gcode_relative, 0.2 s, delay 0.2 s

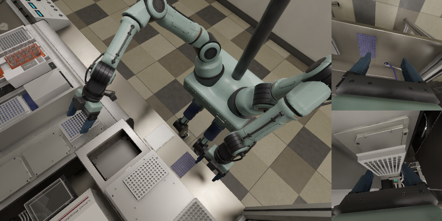R 588 -231 998, 67 0 -74, 0 100 0, 80. L 305 211 875, 28 0 -96, 0 100 0, 84. Camera 582 174 1698, -35 -29 -89, -74 66 7

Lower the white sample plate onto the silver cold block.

T1 G91 G1 X-7.7 Y4.4 Z31.0 A0.0 B0.0 C0.0 S73.2
